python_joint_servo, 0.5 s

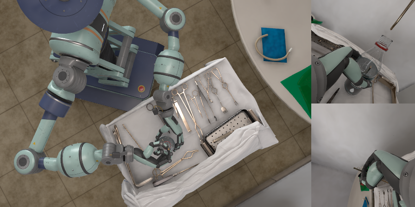R joints 106 106 -92 132 55 -20 142, 487 -375 384, 64 77 9, 76 -61 -20, 0, tips 17 40 105, 19 52 107, 7 44 65, -10 42 58. L joints 75 -12 -92 75 24 -35 128, 483 -380 122, -15 -85 -51, -98 18 0, 69, tips 15 -3 124, 21 -87 125, 4 -88 125, -12 -86 121. Torso joints 320. Camera 421 -332 1525, -2 8 -100, 97 26 0
right.servo_j([1.848, 1.846, -1.605, 2.301, 0.959, -0.342, 2.474])
right.gripper.move(0.000)
right.move_thumb(0.017, 0.040, 0.105)
right.move_index(0.019, 0.052, 0.107)
right.move_middle(0.007, 0.044, 0.065)
right.move_ring(-0.010, 0.042, 0.058)
left.servo_j([1.309, -0.217, -1.610, 1.310, 0.423, -0.612, 2.230])
left.gripper.move(0.069)
left.move_thumb(0.015, -0.003, 0.124)
left.move_index(0.021, -0.087, 0.125)
left.move_middle(0.004, -0.088, 0.125)
left.move_ring(-0.012, -0.086, 0.121)
torso.move(0.320)

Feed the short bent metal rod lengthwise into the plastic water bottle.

right.servo_j([1.812, 1.846, -1.605, 2.291, 0.990, -0.343, 2.432])
right.move_thumb(0.022, 0.054, 0.098)
right.move_index(0.023, 0.036, 0.094)
right.move_middle(0.007, 0.044, 0.066)
left.gripper.move(0.055)
left.move_thumb(0.015, -0.010, 0.124)
left.move_index(0.021, -0.084, 0.125)
left.move_middle(0.004, -0.086, 0.125)
left.move_ring(-0.012, -0.085, 0.121)
